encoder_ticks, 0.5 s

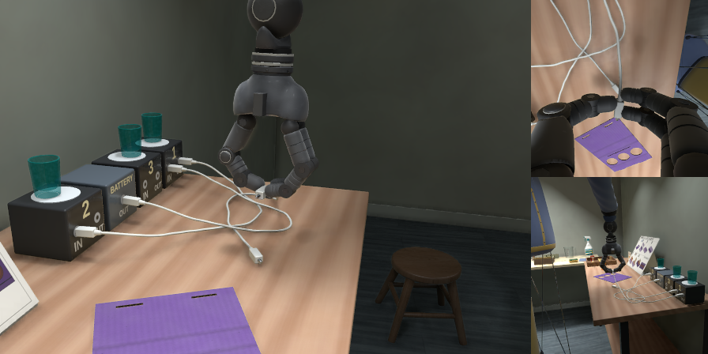R joints 99 0 -113 112 -62 0 -4, 525 196 104, -3 6 -100, -91 -42 0, 4, tips 0 -15 158, 15 11 159, -15 14 160. Torso joints 761. Camera 11 694 365, 68 -66 -31, -69 -72 2
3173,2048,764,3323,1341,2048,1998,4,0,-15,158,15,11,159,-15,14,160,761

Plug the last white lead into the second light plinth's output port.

3177,2028,801,3250,1307,2072,2197,0,0,5,145,15,-5,150,-15,-4,150,761
